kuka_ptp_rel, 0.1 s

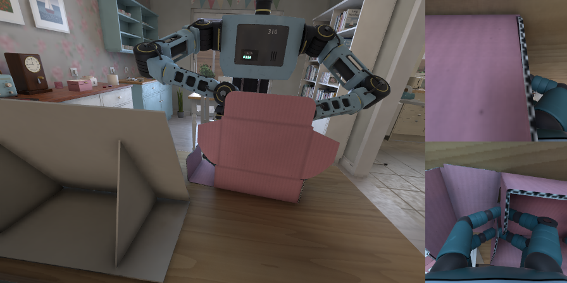R joints 63 39 -94 106 52 -74 -13, 442 -124 25, 21 -2 -98, 5 100 -1, 0, tips 18 3 123, 19 16 119, -19 7 117, -19 -7 116. L joints 41 38 -79 106 13 -60 -22, 496 73 23, 62 -18 -77, 23 97 -5, 55, tips 19 25 109, 19 -46 125, -19 -48 131, -19 25 109. Torso joints 758. Base. Camera 958 -128 323, -92 -4 -38, -7 100 5

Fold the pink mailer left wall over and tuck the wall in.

L: GRIP(35.8)
L: SET_middle({middle_x 0.0, middle_y 2.0, middle_z -2.1})
